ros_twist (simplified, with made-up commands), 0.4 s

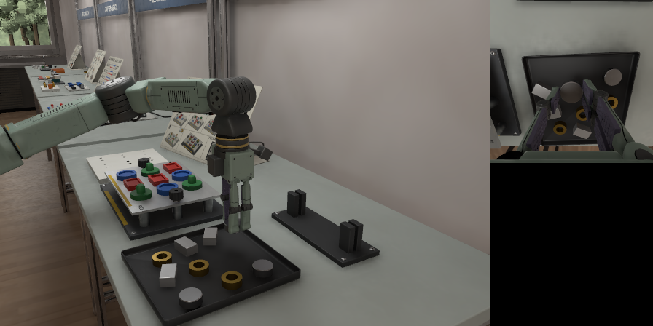R 633 -412 942, 0 0 -100, -17 -98 0, 38. Base. Camera 179 -1015 1305, 59 74 -31, 78 -63 0

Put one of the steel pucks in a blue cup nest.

twist: {linear: {x: 0.041, y: 0.184, z: 0.090}, angular: {x: 0.00, y: 0.00, z: 0.00}}
gripper: {position: 0.028}
cmd_vel: {linear: {x: 0.000, y: 0.000}, angular: {z: 0.000}}
